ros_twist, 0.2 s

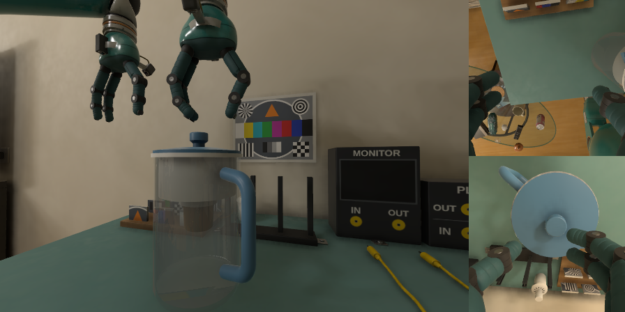R 410 204 261, 0 0 -100, -33 94 0, 47, tips 0 -35 146, 12 29 147, -12 29 147. L 399 415 281, 0 0 -100, 0 -100 0, 97, tips 0 57 146, 12 -57 146, -12 -57 146. Base. Camera 176 40 183, 89 45 1, 45 -89 0

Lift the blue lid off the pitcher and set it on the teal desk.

right_twist: {linear: {x: -0.007, y: 0.027, z: -0.011}, angular: {x: 0.03, y: -0.03, z: 0.02}}
right_gripper: {position: 0.035}
right_thumb: {thumb_x: 0.000, thumb_y: 0.006, thumb_z: -0.001}
right_index: {index_x: 0.000, index_y: 0.014, index_z: -0.001}
right_middle: {middle_x: 0.000, middle_y: 0.014, middle_z: -0.001}
left_twist: {linear: {x: 0.000, y: 0.000, z: 0.000}, angular: {x: 0.00, y: 0.00, z: 0.00}}
left_gripper: {position: 0.097}
left_thumb: {thumb_x: 0.000, thumb_y: 0.000, thumb_z: 0.000}
left_index: {index_x: 0.000, index_y: 0.000, index_z: 0.000}
left_middle: {middle_x: 0.000, middle_y: 0.000, middle_z: 0.000}
cmd_vel: {linear: {x: 0.000, y: 0.000}, angular: {z: 0.00}}
